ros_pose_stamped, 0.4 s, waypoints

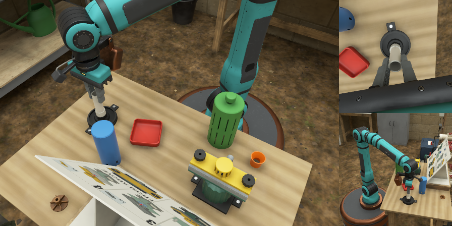R 485 -295 106, 0 0 -100, -3 -100 0, 24. Camera 879 164 695, -57 -31 -76, -49 87 1
pose: {position: {x: 0.4849, y: -0.2955, z: 0.1060}, orientation: {x: 1.000, y: -0.016, z: 0.000, w: 0.001}}
gripper: {position: 0.0238}

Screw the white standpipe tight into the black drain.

pose: {position: {x: 0.4863, y: -0.2937, z: 0.1078}, orientation: {x: 0.989, y: -0.150, z: -0.001, w: 0.001}}
gripper: {position: 0.0348}
